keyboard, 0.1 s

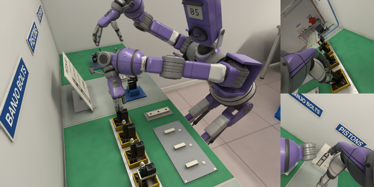R -159 309 844, 0 100 0, -94 0 -35, 96, tips 15 -12 123, 21 106 124, 4 106 125, -13 107 122. L -131 555 654, 2 100 1, -40 0 92, 21, tips 15 -29 124, 24 -65 126, 7 -65 125, -10 -40 66. Base. Camera 1491, -2 59 80, 100 4 0

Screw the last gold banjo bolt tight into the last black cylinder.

L> r2 w1 q1
